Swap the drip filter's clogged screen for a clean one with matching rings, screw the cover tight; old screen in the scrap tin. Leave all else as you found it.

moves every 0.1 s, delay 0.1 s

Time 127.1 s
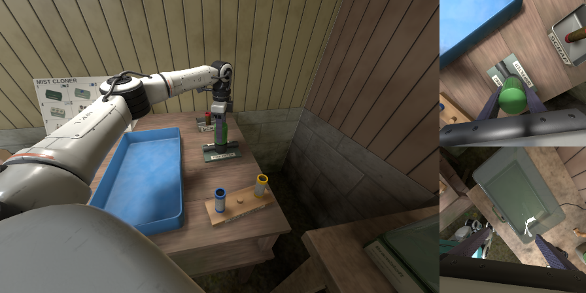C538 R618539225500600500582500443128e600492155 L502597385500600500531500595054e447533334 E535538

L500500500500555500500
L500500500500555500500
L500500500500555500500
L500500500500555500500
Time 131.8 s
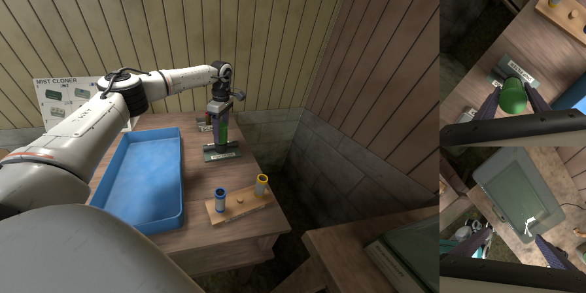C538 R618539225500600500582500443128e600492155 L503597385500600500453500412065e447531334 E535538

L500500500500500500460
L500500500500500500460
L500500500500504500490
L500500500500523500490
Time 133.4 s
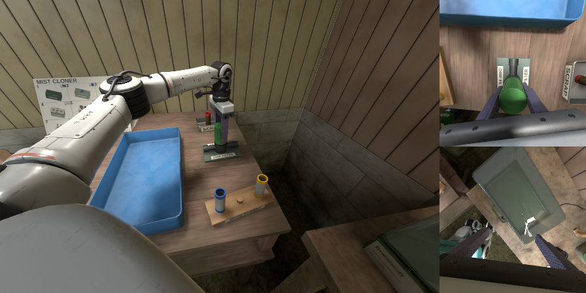C538 R618539225500600500582500443128e600492155 L503597385500600500459500591054e448533334 E535538

L500500500500555500500
L500500500500555500500
L500500500500555500500
L500500500500555500500
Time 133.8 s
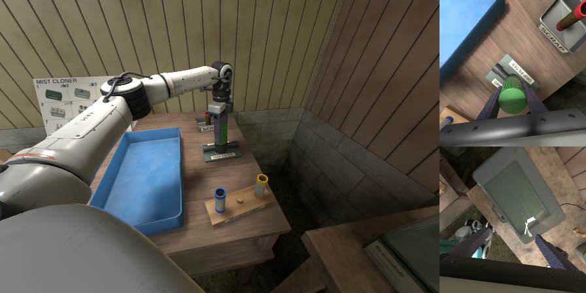C538 R618539225500600500582500443128e600492155 L502597385500600500550501587054e448534334 E535538

L500500500500555500500
L500500500500555500500
L500500500500555500500
L500500500500555500500e500497500
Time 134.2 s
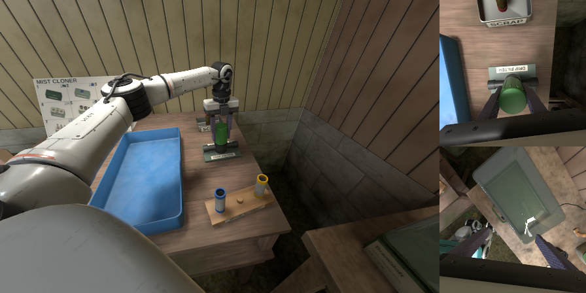C538 R618539225500600500582500443128e600492155 L502597385499600500598501521054e448534334 E535538

L500500500500551500500
L500500500500532500500
hold
hold
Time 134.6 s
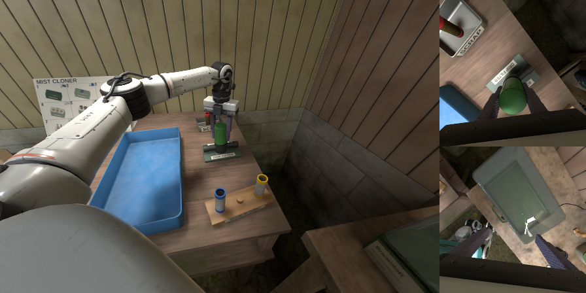C538 R618539225500600500582500443128e600492155 L502597385500600500593501463054e447534334 E535538

hold
L500500500500500500511
hold
hold
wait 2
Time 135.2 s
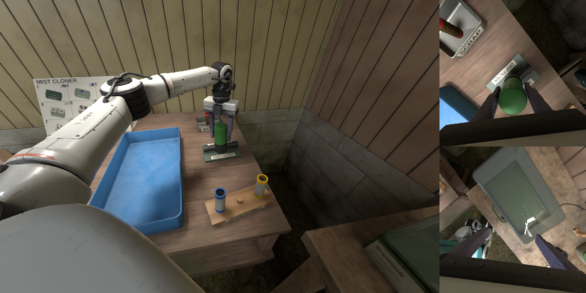C538 R618539225500600500582500443128e600492155 L502597385499600500593501462065e447534334 E535538

hold
L501500500500488500500
L501500500500465500500
L500500500500450500500
L499500500500446500500
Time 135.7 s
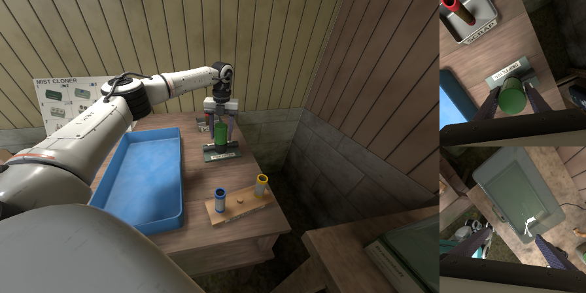C538 R618539225500600500582500443128e600492155 L503597385499600500600501496065e448534334 E535538

L500500500500445500500
L500500500500445500500
L500500500500445500500
L500500500500445500500
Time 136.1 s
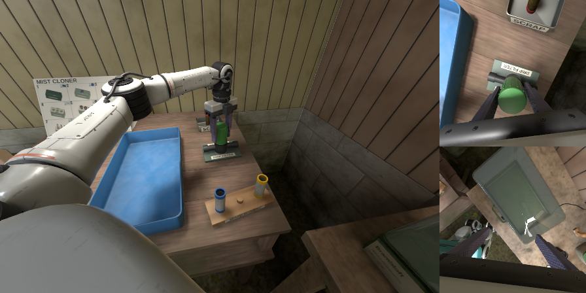C538 R618539225500600500582500443128e600492155 L503597385499600500577501564065e448534334 E535538

L500500500500445500500
L500500500500445500500e499496499
L500500500501445500500
L500499500501446500500
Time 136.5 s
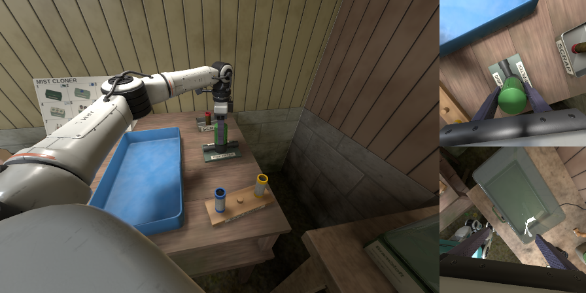C538 R618539225500600500582500443128e600492155 L503597385499600500493500600065e448533334 E535538

L500500500500446500500
L500500500500445499500
L500501500500445500500
L500500500500445500500
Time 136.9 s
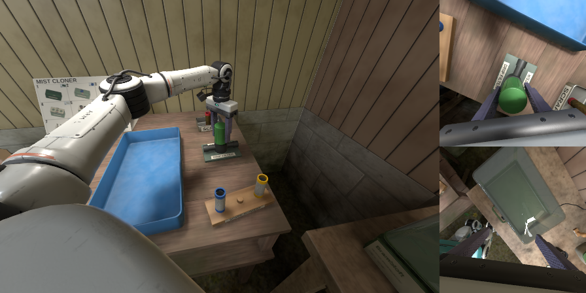C538 R618539225500600500582500443128e600492155 L503597385500600500422500562065e447533334 E535538

L500500500500445500500
L500500500500445500500
L500500500500445500500
L500500500500445500500e501494500
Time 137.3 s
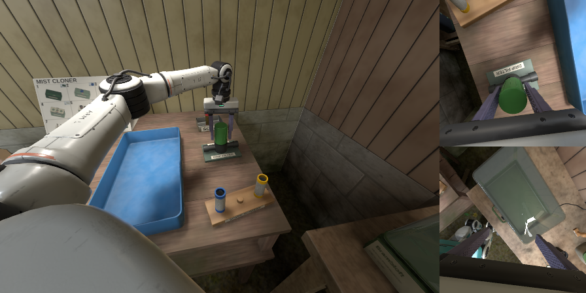C538 R618539225500600500582500443128e600492155 L503597385500600500401500483065e447533334 E535538

L500500500500458500500
L500499500500480500500
hold
hold
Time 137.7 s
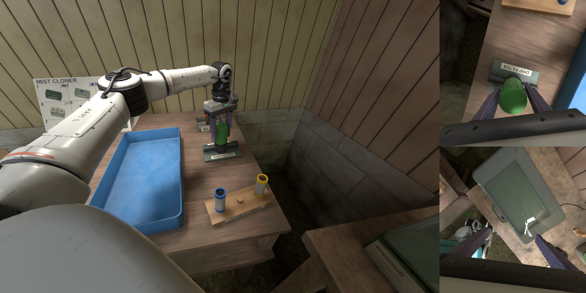C537 R618539225500600500582500443128e600492155 L503597385500600500421500439065e447531334 E535538

hold
L501500500500501500460
L501501500500500500460
L500501500500500500460
hold
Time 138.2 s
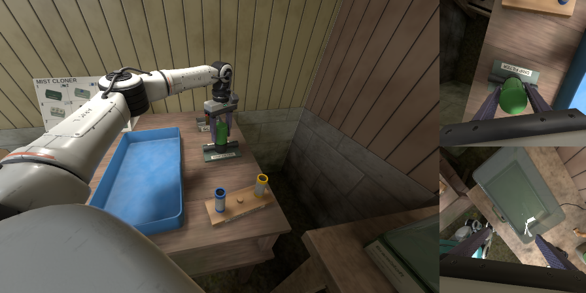C538 R618539225500600500582500443128e600492155 L503597385500600500421500438056e448531334 E535538

L500500500500500500490
L500500500500500500490
L500500500500513500490
L500500500500535500500
L500500500500549500500
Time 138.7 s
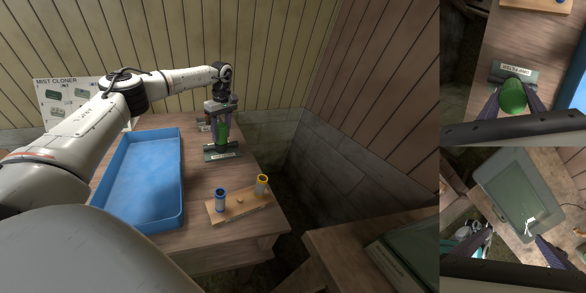C538 R618539225500600500582500443128e600492155 L503597385500600500416500445054e448531334 E535538

L500500500500554500500
L500500500500555500500
L500500500500554500500
L500500500500554500500
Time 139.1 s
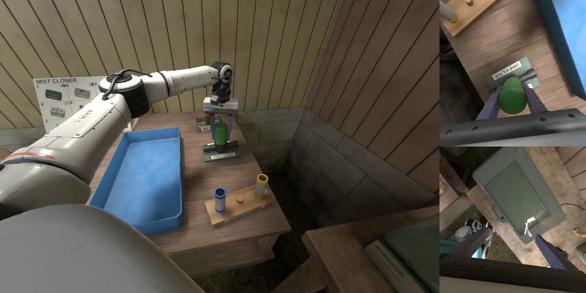C538 R618539225500600500582500443128e600492155 L503597385500600500402500520054e448532334 E535538

L500500500500555500500
L500500500500555500500
L500500500500555500500
L500500500500555500500
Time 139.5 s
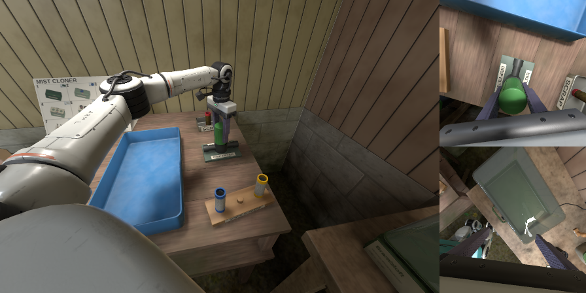C538 R618539225500600500582500443128e600492155 L502597385500600500449500586054e448533334 E535538

L500500500500555500500
L500500500500554500500
L500500500500554500500
L500500500500555500500
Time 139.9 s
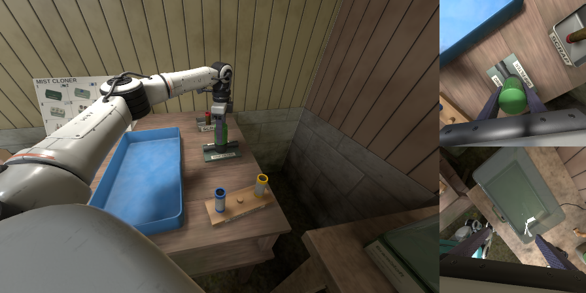C538 R618539225500600500582500443128e600492155 L502598385500600500529500596054e447534334 E535538

L500500500500555500500e502497501
L500500500500555500500
L500500500500555500500
L500502500500546500500
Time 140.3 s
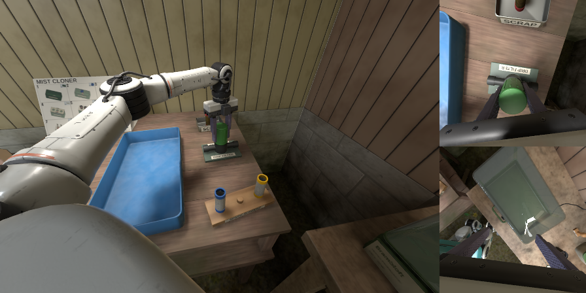C537 R618539225500600500582500443128e600492155 L503598385500600500591500542054e447534334 E535538

L500505500500531500500
L500506500500522500500
L500507500500519500500
L500507500500517500500
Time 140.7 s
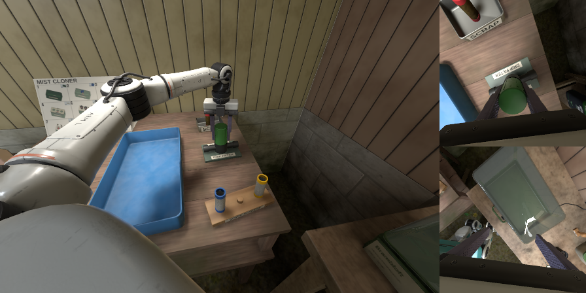C537 R618539225500600500582500443128e600492155 L503598385500600500600500491054e448534335 E535538

L500507500500515500500
L500507500500511500500
hold
hold
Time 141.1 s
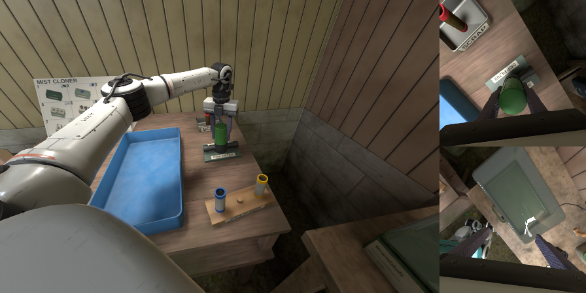C537 R618539225500600500582500443128e600492155 L503598385500600500596500473054e448534335 E535538

L500504500500502500520
L500501500
hold
L500501500500501500500
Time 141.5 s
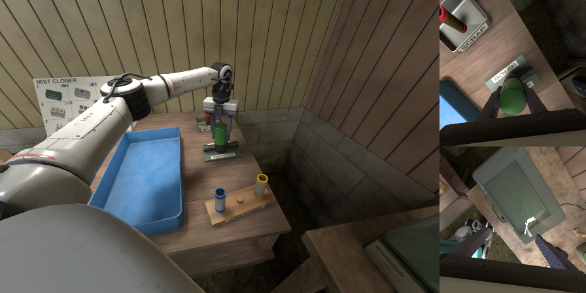C538 R618539225500600500582500443128e600492155 L503598385500600500596500471054e447534334 E535538

hold
hold
hold
hold
L500489500500500500526
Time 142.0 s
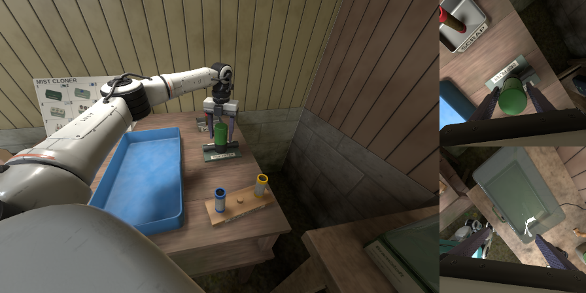C538 R618539225500600500582500443128e600492155 L503598385500600500596500471074e447534334 E535538

L500477500
L500465500
L500457499
L497454496500498500500
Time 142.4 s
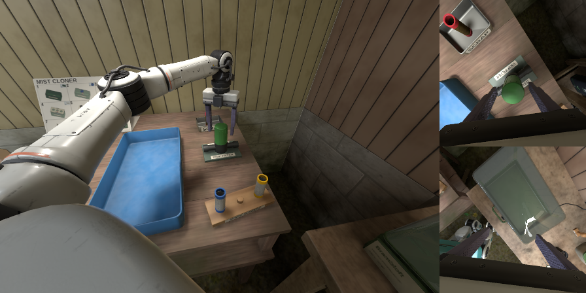C538 R618539225500600500582500443128e600492155 L503587385500600500596500471098e448531334 E535538

L493457491500495501500
L486471483500490501500
L482486477500486500500
L484495479499487500500
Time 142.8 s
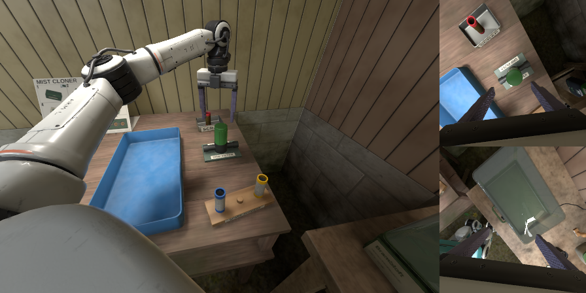C537 R618539225500600500582500443128e600492155 L498571380499600501598501481100e445523333 E535538

L489498485499491500500
L495500492
L498500498499499500500
hold
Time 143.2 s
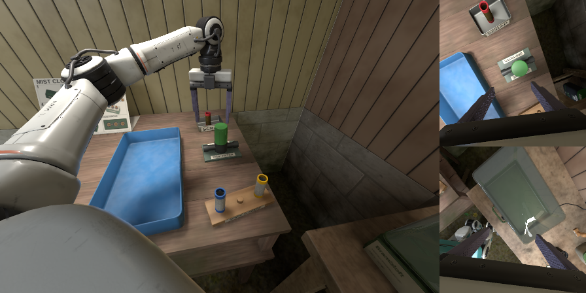C537 R618539225500600500582500443128e600492155 L494570374500600500600500492100e436524331 E535538

hold
L500501499500500500500
hold
L500500500
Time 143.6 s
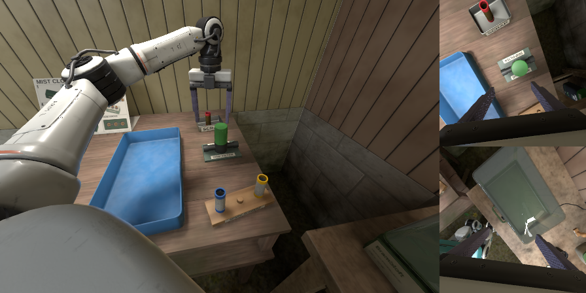C538 R618539225500600500582500443128e600492155 L494570374500600500600500493100e436524331 E535538

hold
hold
hold
hold
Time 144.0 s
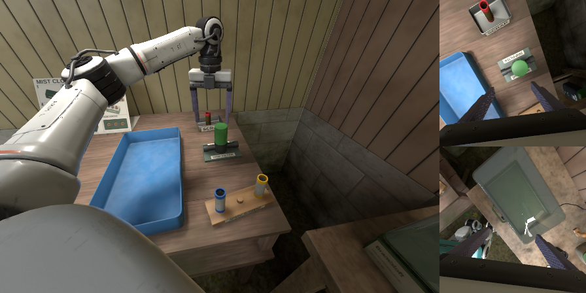C538 R618539225500600500582500443128e600492155 L494570374500600500600500493100e436524331 E535538

hold
hold
hold
hold
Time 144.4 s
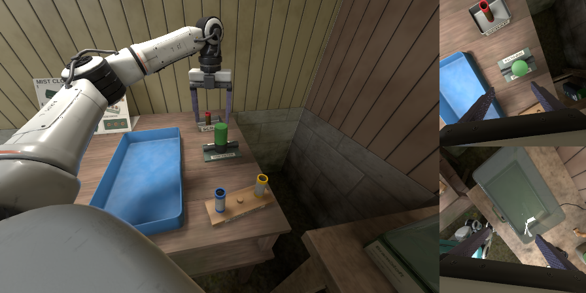C538 R618539225500600500582500443128e600492155 L494570374500600500600500493100e436524331 E535538

done
